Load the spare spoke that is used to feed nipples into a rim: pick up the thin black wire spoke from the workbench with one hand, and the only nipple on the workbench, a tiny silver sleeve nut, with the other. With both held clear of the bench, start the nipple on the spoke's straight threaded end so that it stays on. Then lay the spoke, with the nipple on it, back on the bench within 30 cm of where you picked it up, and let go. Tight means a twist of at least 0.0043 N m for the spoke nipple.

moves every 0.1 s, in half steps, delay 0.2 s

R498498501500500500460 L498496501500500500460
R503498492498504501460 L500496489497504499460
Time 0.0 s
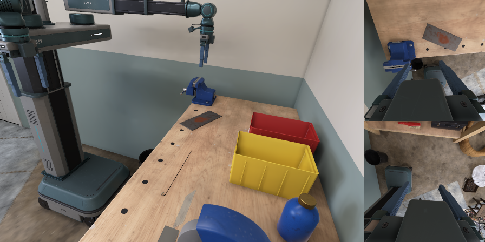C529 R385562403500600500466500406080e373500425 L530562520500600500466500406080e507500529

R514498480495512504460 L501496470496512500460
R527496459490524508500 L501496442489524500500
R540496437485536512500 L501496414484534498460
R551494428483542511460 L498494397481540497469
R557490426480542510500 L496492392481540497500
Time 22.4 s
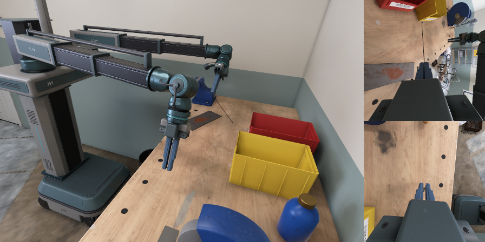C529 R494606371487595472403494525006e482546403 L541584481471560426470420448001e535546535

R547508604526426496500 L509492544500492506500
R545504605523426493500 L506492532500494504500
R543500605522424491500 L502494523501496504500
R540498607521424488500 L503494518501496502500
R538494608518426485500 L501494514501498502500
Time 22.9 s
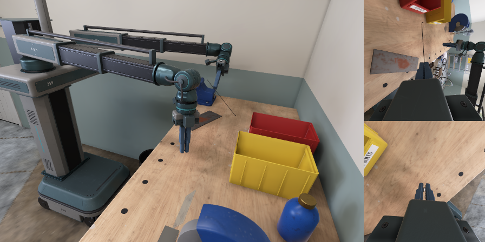C529 R508609399504600492410500456006e484546417 L544583493473559424480419445001e537546546

R534490609517426483500 L501494513501498502500
R532486610515424479500 L499494509
R532482608512424476500 L498494507500498500500
R530480611511424474500 L500494506
R528476609511426472500 L500494506
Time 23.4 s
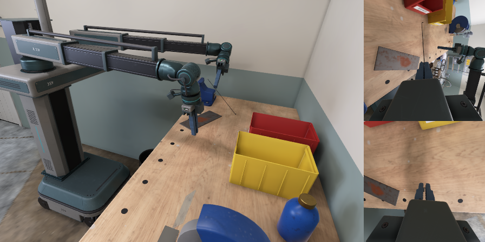C529 R519607429520597515464522409006e484546431 L545583496474558423482419444001e537546549

R526472610510426466500 L499494503501500502500
R521468608509426462500 L497494503
R519466609505424459500
R517462609507426457500
R515458608505428453500
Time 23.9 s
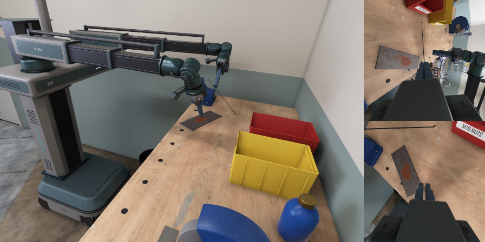C529 R528600462530585543547526416006e485546444 L545583497473558423483419444001e537546550

R512454607505430447500 L499496503
R511450605503432443500 L499494503500498500500
R509448604504434440500
R505444599503436437500
R501442596504440434500
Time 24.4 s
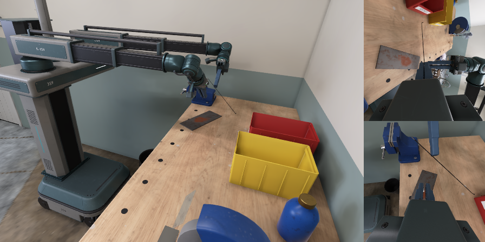C529 R532588492534566567593488465006e486546457 L546583498474558423484419444001e537546551

R498444587505448436500
R497446579504456440500
R496454562504464449500
R495462547503474458500
R495472532504484471500
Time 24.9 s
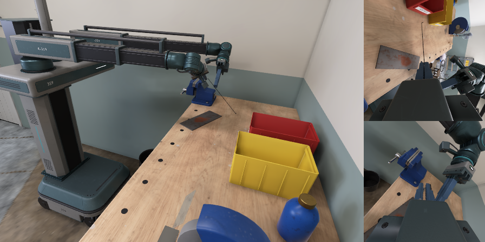C529 R532577512533548582582442501006e488546467 L546583498474558423484419444001e537546551

R497480519502490482500
hold
R498494501
R497496499500500500500
hold
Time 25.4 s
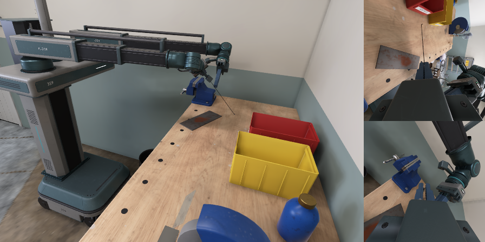C529 R532573516532542585571430507006e488546470 L546583498474558423484419444001e537546551

hold
hold
hold
L497496497
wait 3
R499496496
R502496493
R503496490
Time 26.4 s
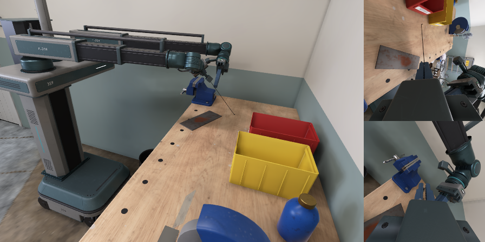C529 R532573516532542585571430507006e488546470 L545583497474558423484419444001e537546550

R503496492
R503496492
R502498493498498501500
R500498496
hold
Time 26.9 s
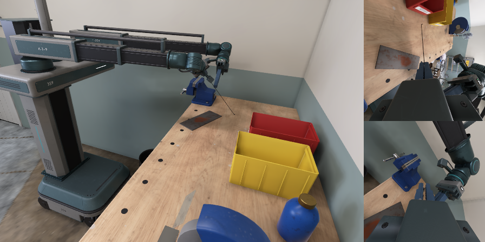C529 R533573514532543585572431508006e489546468 L545583497474558423484419444001e537546550

hold
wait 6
R497496499
R499496496
R500496496501500502500
R500498496499500503500
